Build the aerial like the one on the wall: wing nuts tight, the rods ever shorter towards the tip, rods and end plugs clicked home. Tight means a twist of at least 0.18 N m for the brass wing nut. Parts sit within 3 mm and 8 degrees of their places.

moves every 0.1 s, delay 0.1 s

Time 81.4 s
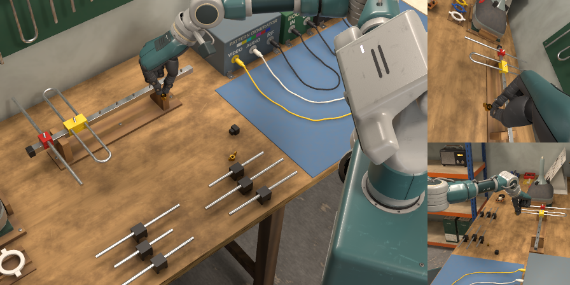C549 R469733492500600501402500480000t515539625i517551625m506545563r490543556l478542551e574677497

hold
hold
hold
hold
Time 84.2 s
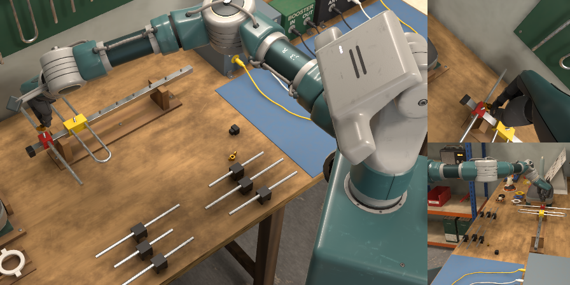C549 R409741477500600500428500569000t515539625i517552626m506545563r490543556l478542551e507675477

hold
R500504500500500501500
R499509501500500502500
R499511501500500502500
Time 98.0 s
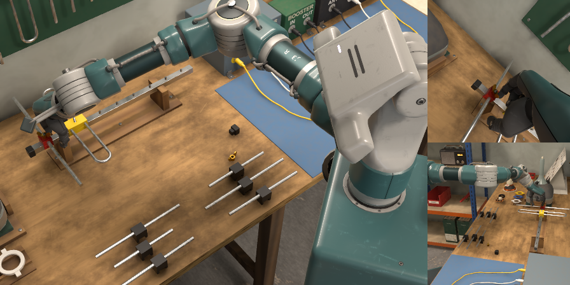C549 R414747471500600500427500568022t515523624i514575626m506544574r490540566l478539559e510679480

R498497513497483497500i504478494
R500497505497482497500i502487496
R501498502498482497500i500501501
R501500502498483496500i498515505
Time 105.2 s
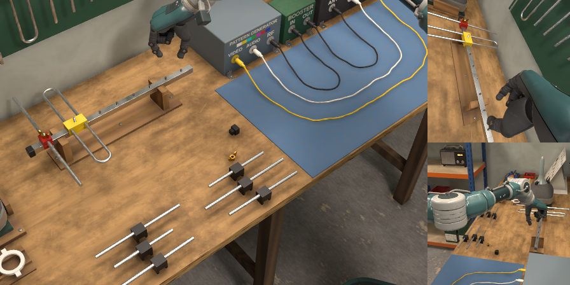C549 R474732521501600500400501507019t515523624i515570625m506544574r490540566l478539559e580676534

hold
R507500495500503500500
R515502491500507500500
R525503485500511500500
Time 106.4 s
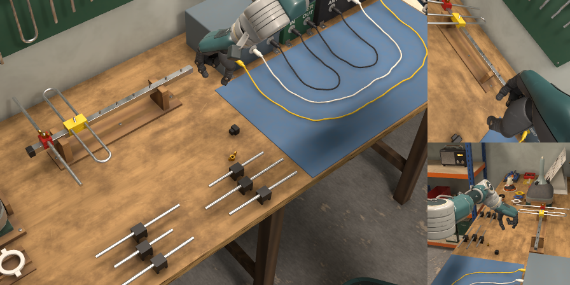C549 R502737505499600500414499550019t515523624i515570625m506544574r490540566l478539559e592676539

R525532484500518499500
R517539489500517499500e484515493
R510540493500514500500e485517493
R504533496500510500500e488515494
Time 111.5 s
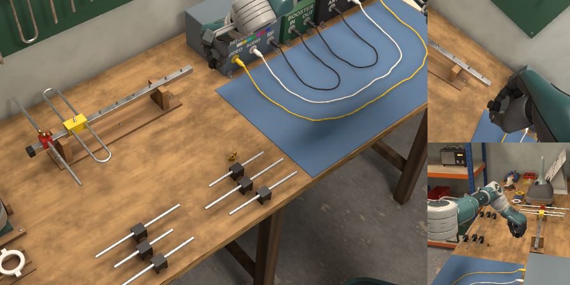C549 R499739524501600499438501579006t515533624i516562625m506545562r490542556l478541551e590677539

R479516540501501501500
R485528529
R491535517
R497532507
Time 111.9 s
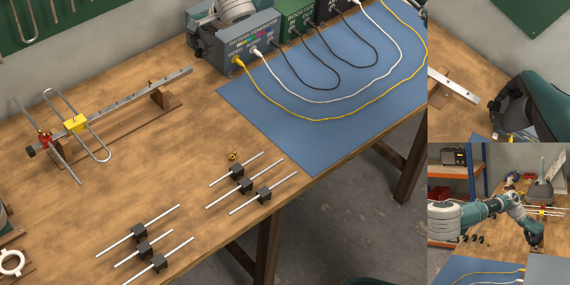C549 R491747539500600500439501579006t515533624i516562625m506545562r490543556l478541551e587680538

R499523501
R500511498
hold
R501499499
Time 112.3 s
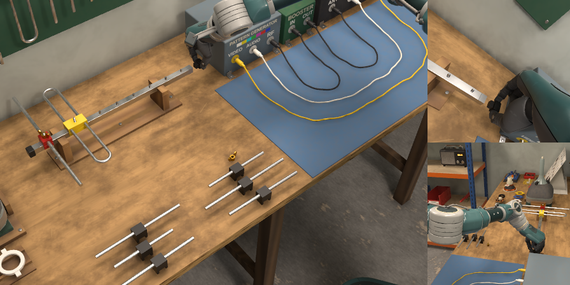C549 R490755540500600500439500579006t515533624i516562625m506545562r490543556l478541551e585684537

hold
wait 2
R500500497502501500500
R498501496503502501500
R496501494503501501500
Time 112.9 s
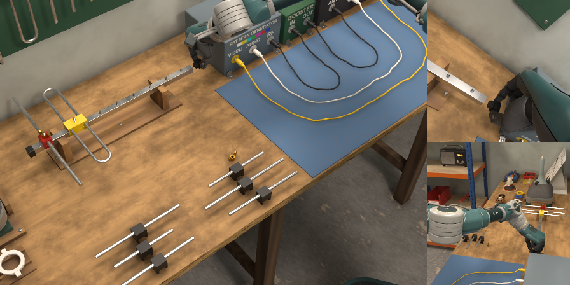C549 R490755540500600502439499580006t515533624i516562625m506545562r490543556l478541551e585684537

R495500495
R495500494
R496499494
R496499495e494499497
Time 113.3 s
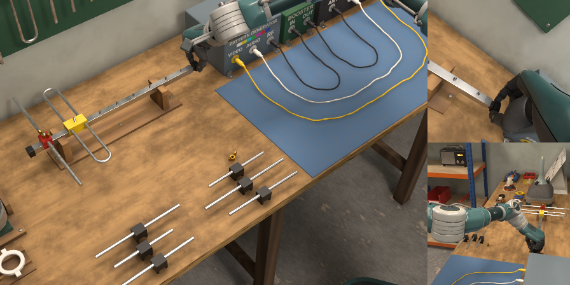C549 R488756538499600503440497580006t515533624i516562625m506545562r490543556l478541551e582685535

R496499495t503511497i501488496e494498497
hold
hold
R500499498
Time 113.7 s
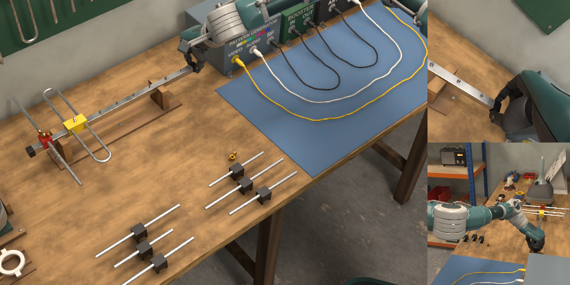C549 R487756537499600504440497580006t515533624i515562625m506545562r490543556l478541551e581684535

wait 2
R504499501
R508499504
R510499507
R510499507
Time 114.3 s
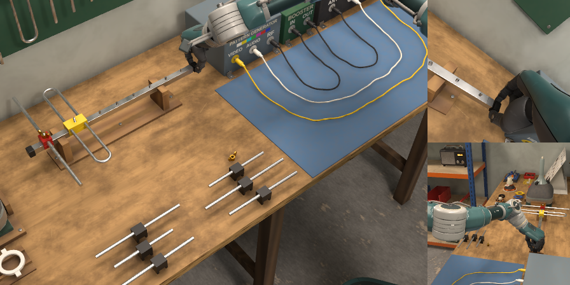C549 R488756538499600503440497580006t516533624i515562625m506545562r490543556l478541551e582684535

R506499504
hold
R501499499
hold
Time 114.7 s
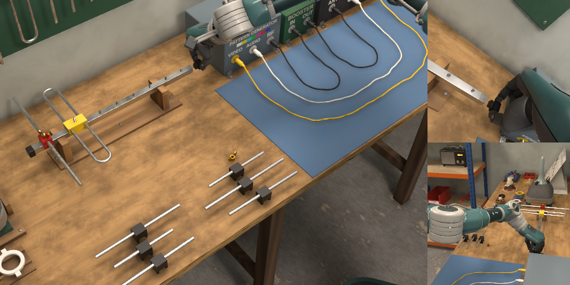C549 R490756540499600503440497580006t516533624i515562625m507545562r490543556l478541551e584684536

hold
Rt500512497
hold
R499499499498499500500
R498500499497497500500
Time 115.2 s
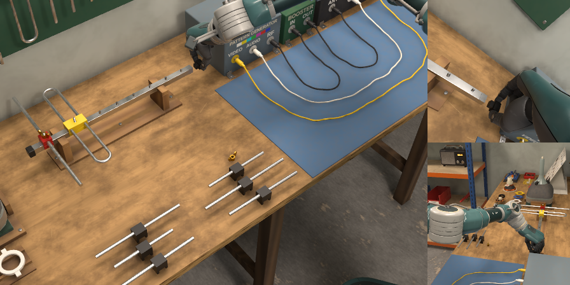C549 R491756540499600503440497580006t516533624i515562625m507545562r490543556l478541551e585684536

R498500498497497500500
R498500497498497500500
R497499496
R496499496
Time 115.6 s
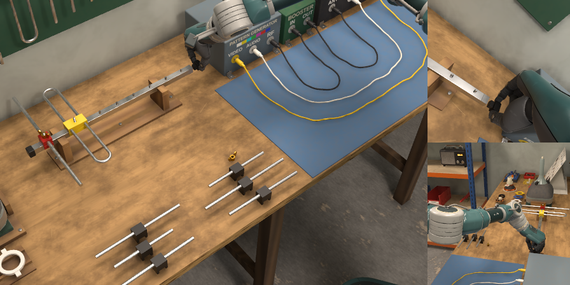C549 R489756539499600499437500577006t516533624i515562625m507545562r490543556l478541551e585684537

R496499495
R497499495
hold
R499500497500500500500
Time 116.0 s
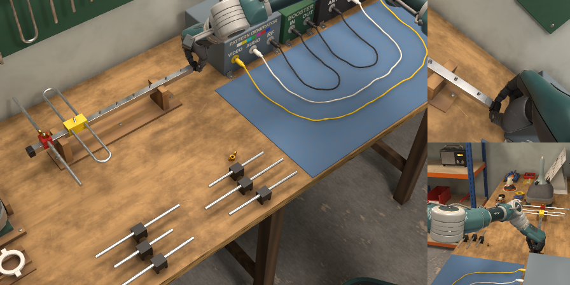C549 R488756538499600499437500577006t515533624i515562625m507545562r490543556l478541551e583684536

R499500498
hold
hold
R499500497
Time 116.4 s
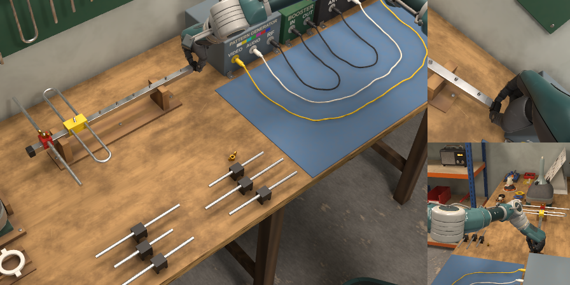C549 R488756538499600499437500577006t514533624i515562625m507545562r490543556l478541551e583685536

R497500496
hold
R498500496
hold
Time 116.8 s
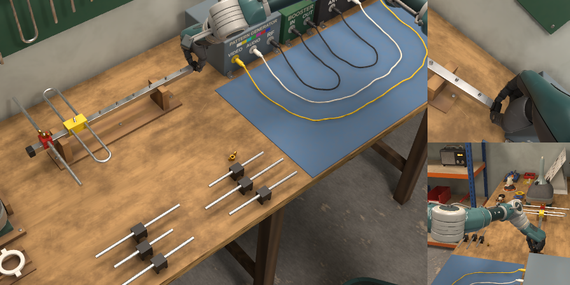C549 R487756538499600499437500578006t513533624i515562625m507545562r490543556l478541551e582685535

hold
R503500500
R508500505
R511500507
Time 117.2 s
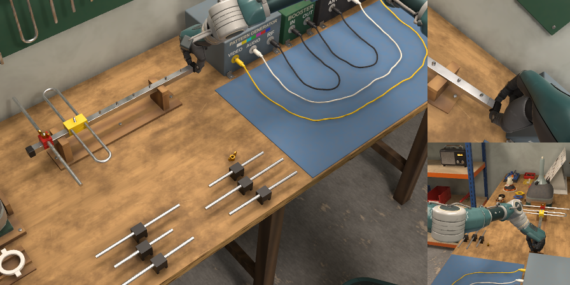C549 R487756537499600499436500577006t515533624i515562625m507545562r490543556l478541551e582685535

R510499507
R507499504
hold
hold
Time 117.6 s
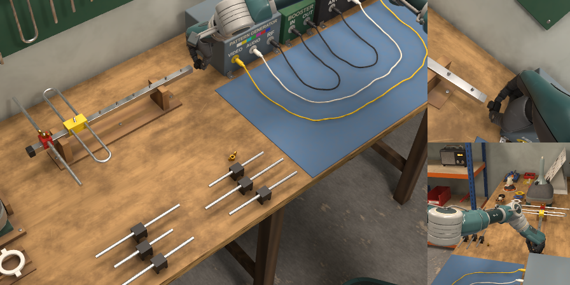C549 R491756540499600499437500577006t515533624i515562625m507545562r490543556l478541551e586685537

hold
R498499498500502500500
R496500497501503500500
R495500495501503500500e489498495
R495500494
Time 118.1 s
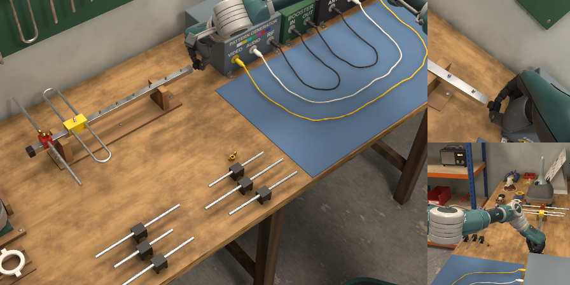C549 R490756540499600500439500579006t515533624i515562625m507545562r490543556l478541551e585685537

R495499494
R496499494
hold
hold
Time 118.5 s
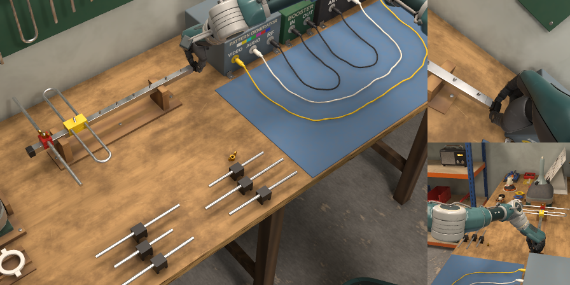C549 R488756538500600500440500580006t514533624i515562625m507545562r490543556l478541551e582684535

hold
R501499500
R503499501
Rt503512496
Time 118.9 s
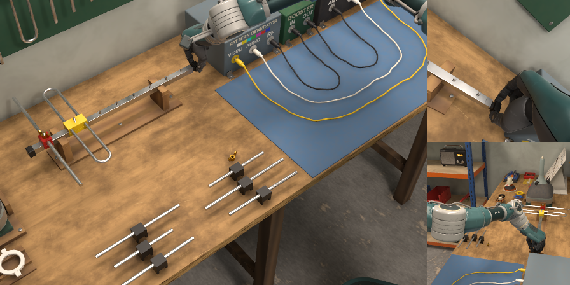C549 R488756538499600500439500580006t514533624i515562625m507545562r490543556l478541551e582684535

R501500499
R498500498
R497500497
hold
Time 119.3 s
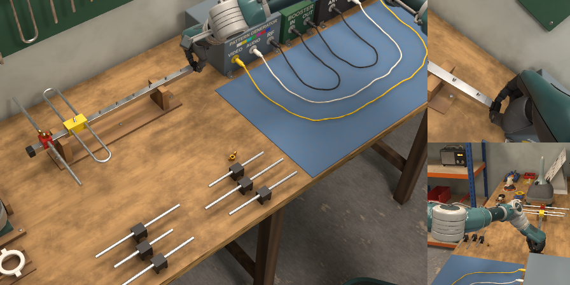C549 R488757539499600500439500580006t515533624i515562625m507545562r490543556l478541551e582684535

hold
R501499499
R504499501
R503499500
R501499498
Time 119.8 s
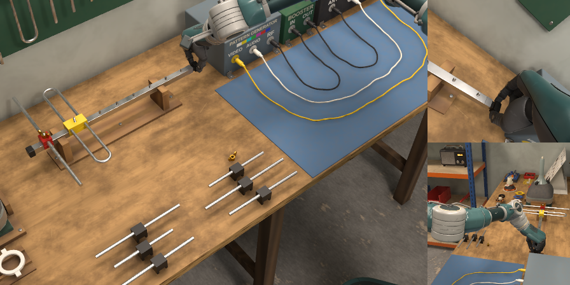C549 R488757539499600500439500579006t515533624i515562625m507545562r490543556l478541551e583684535

R498498496
R498498496
R498499496
hold
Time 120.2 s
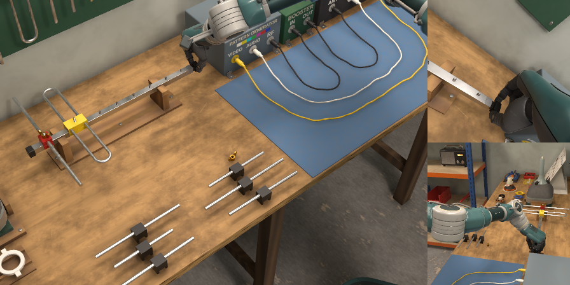C549 R488756538499600500439500580006t515533624i515562625m507545562r490543556l478541551e582684535

hold
hold
R502498499
R503498501
R502498501
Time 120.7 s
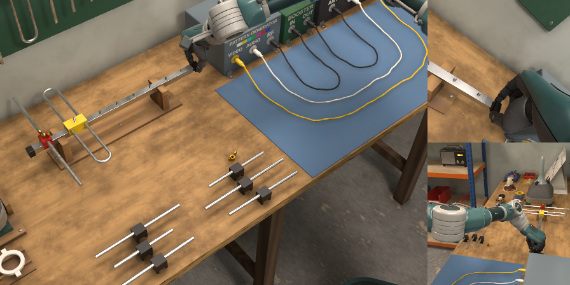C549 R488757538499600500439500580006t515533624i515562625m507545562r490543556l478541551e582684535

R500498500
R498498498
R497498496
hold
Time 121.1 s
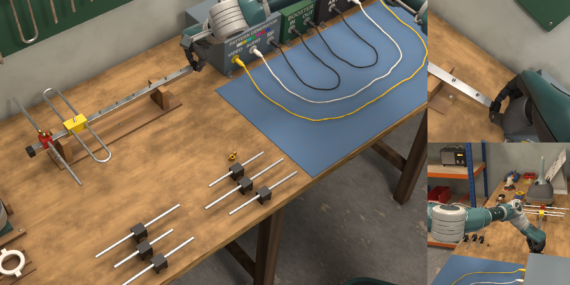C549 R488756539499600500439500579006t515533624i515562625m507545562r490543556l478541551e582684535

hold
R501499499
R503499501
R503499500
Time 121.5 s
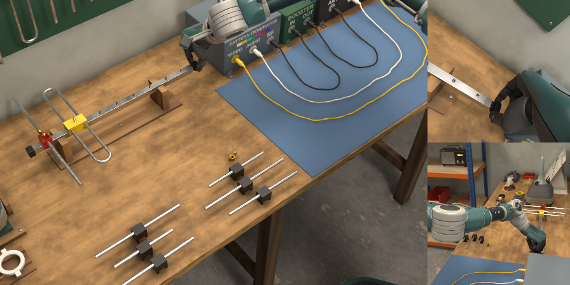C549 R488756539499600500439500580006t515533624i515562625m507545562r490543556l478541551e582684535

R501500499
R499500497
R498500496
R498499496
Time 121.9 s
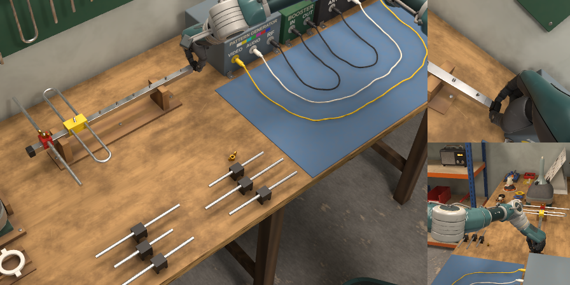C549 R488756539499600500439500580006t515533624i515562625m507545562r490543556l478541551e582685535

hold
hold
R501500499
R503499501
hold
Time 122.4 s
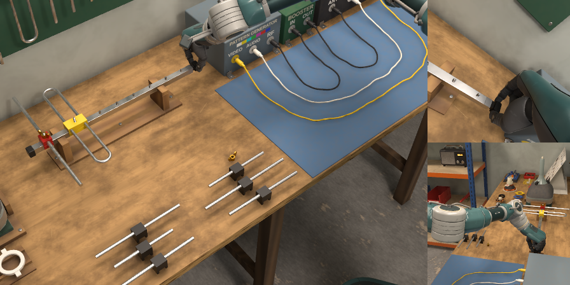C549 R488756539499600500439500580006t515533624i515562625m507545562r490543556l478541551e582685535

R501498499
R498498497
R497498496
hold
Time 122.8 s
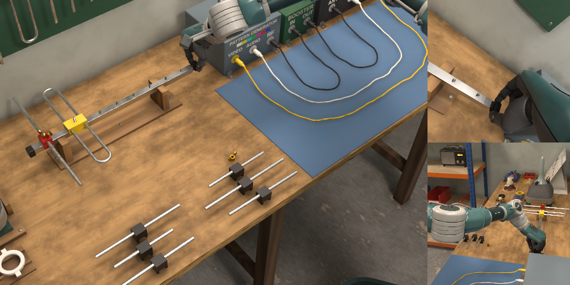C549 R488756539499600500439500580006t515533624i515562625m507545562r490543556l478541551e583685535

hold
R502499499
R504498500
R504498499
R502498498
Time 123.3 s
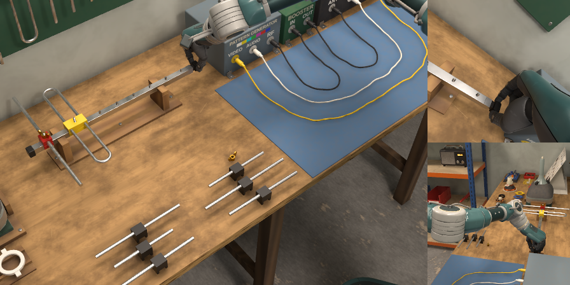C549 R488756539499600500439500579006t516533624i515562625m507545562r490543556l478541551e583685536

R499499496
R497499495
hold
hold
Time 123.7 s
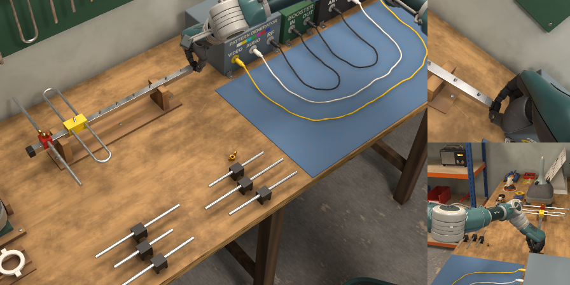C549 R488756538499600500439500579006t516533624i515562625m507545562r490543556l478541551e582685535

hold
hold
hold
R499499498
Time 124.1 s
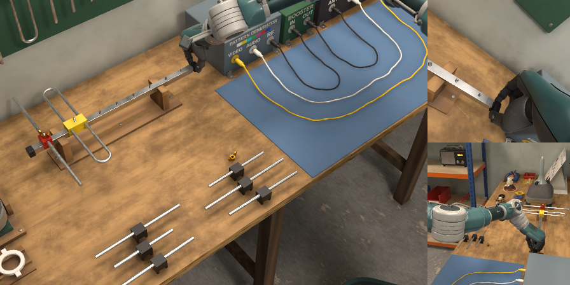C549 R488756537499600500439500579006t516533624i515562625m507545562r490543556l478541551e582685535

R498499497
hold
R500499498
hold
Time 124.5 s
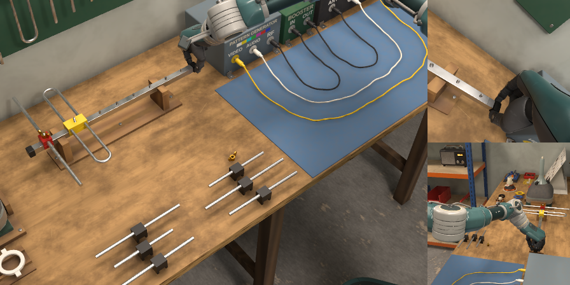C549 R487756537499600500439500580006t515533624i515562625m507545562r490543556l478541551e582685535

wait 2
R504499502
R508499505
R511499507e510497505
R510499506e508496504
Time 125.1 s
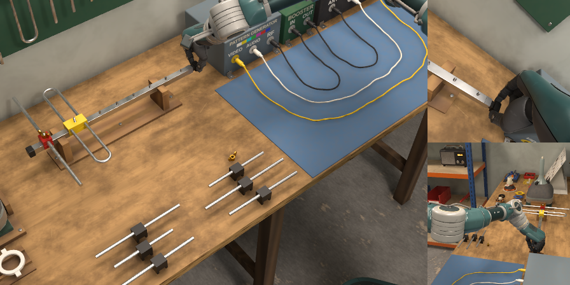C549 R489756538499600500439500579006t516533624i515562625m507545562r490543556l478541551e583685536

R506499503
hold
hold
R501499499
Rt501513496i502489497
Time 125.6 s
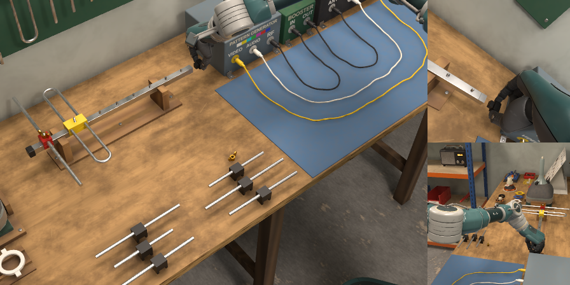C549 R491756540499600500439500579006t516533624i515562625m507545562r490543556l478541551e585684537

R500499498501499500500
R497500496
R495500495501498499500
R494500495
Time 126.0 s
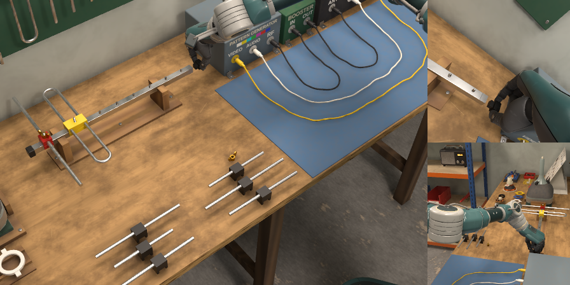C549 R490756539499600501438499579006t516533624i516562625m506545562r490543556l478541551e585684537

R495499495
R496499494
R497499495
hold
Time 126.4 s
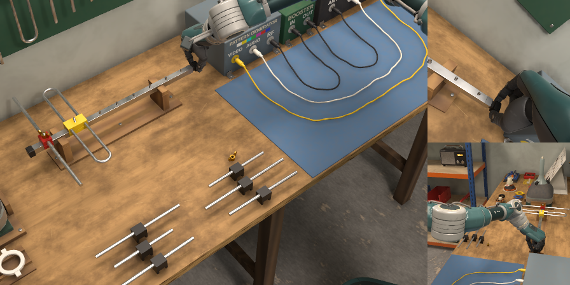C549 R488756538500600501438499578006t515533624i516562625m506545562r490543556l478541551e582684535

hold
R498499497
R497499496
R497499496
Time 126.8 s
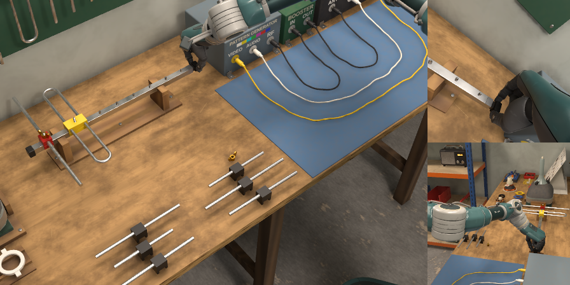C549 R488756538500600501438499578006t514533624i516562625m506545562r490543556l478541551e582684535

R497499496500500501500
hold
hold
R502499500
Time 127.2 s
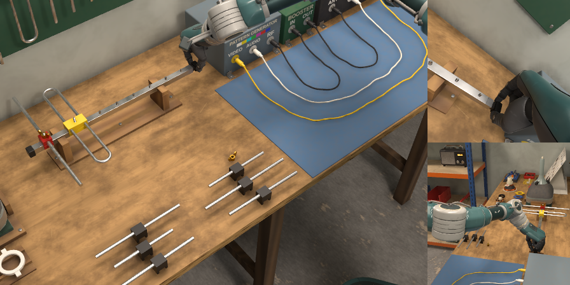C549 R487756538500600501438499579006t513533624i515562625m507545562r490543556l478541551e581684535

R506499503
R509499505
R510499506
R508499504
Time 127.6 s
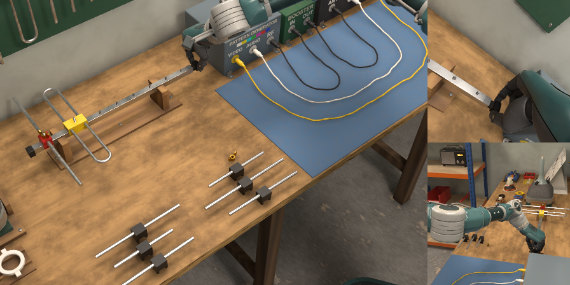C549 R489756539500600501438499578006t515533624i516562625m506545562r490543556l478541551e583684536

hold
hold
hold
R498500496
R496500494
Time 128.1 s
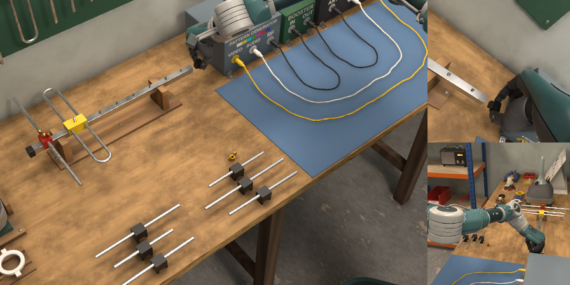C549 R491756540500600501438499578006t515533624i516562625m506545562r490543556l478541551e585684537

R495499493
R496499495
R496499495
R496499495
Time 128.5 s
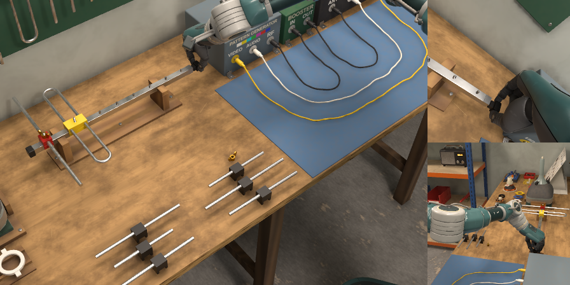C549 R489756538500600501438499578006t515533624i516562625m506545562r490543556l478541551e583684536

R496499495
R496500495t504512496
R497500495
hold
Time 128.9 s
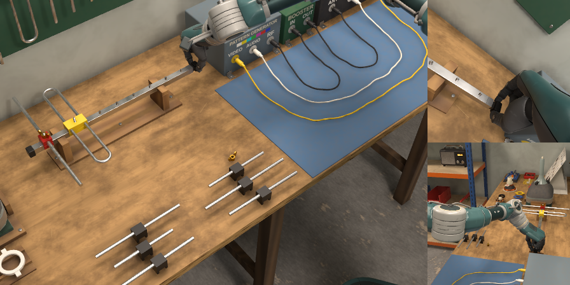C549 R488756537500600501438499579006t514533624i516562625m507545562r490543556l478541551e582685535

hold
R501499499500500500500
hold
hold
hold
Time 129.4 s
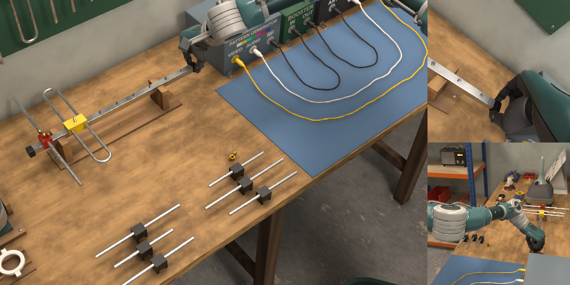C549 R487756537500600501438499579006t515533624i516562625m506545562r490543556l478541551e581685535

R501499499
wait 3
Rt502511497
Rt501505499i501495499
Rt500499500i500501500
hold
Rt500498500i500502500
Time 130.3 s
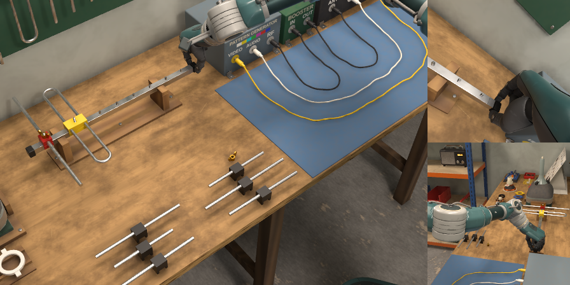C549 R487756537500600501438499579008t515532624i516564625m506545562r490543556l478541551e582685535

Rt500498500i500502500
Rt500497500i500503500
Rt500494500i500504500m500499505r500499502l501498502
Rt500494500m500499506r500498506l501498505
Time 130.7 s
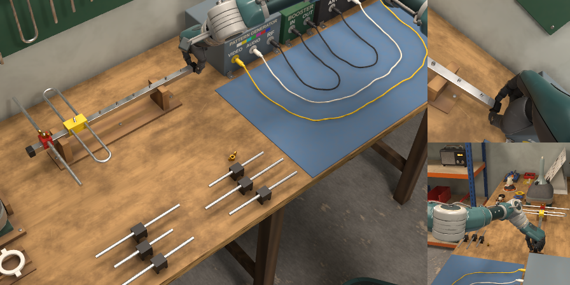C549 R487756537500600501438499579012t515530624i516566625m506545562r490543556l478541551e582685535

Rm500500506r500498504l500499504
Ri499501500m500500506r500499507l500499503
R504499501m500500506r500499505l500500502
R508500505m500499504r500499505
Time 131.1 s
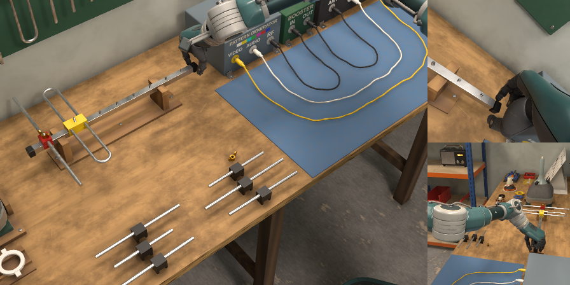C549 R487756537500600501438499579018t515524624i515569625m507544570r490541562l478539556e582685535

R514500503499500500500m500500502r500500502l501500502
R518501496m500500501r500500501
R513500490l500500502
R502500487l500500502
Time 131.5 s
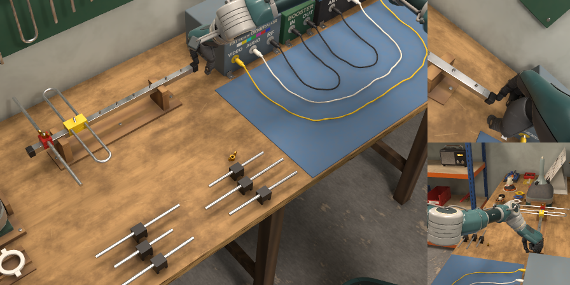C549 R493756537500600500438500579018t515524624i515569625m507544574r490540566l479539558e586685537

R492499487
R489500488
R487499487
R485499484i501499500
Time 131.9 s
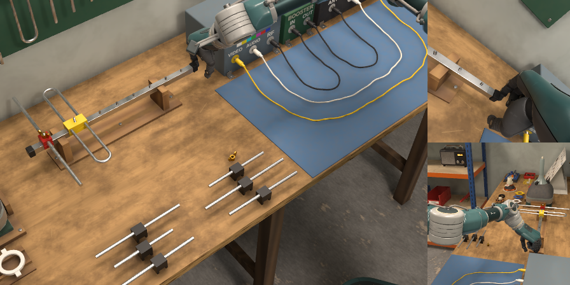C549 R492756535500600501440500580018t515524624i514570625m507544574r490540566l479539560e585685536

R485499484
R486499485
hold
Ri502500500
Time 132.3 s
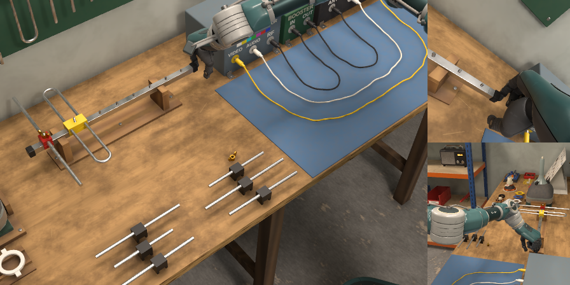C549 R491756535501600501442500582018t515524624i514570625m507544574r490540566l479539560e582686535

hold
R488499487t500502500i501496500
R492499491t500504500i501495500
R498499495i501494500
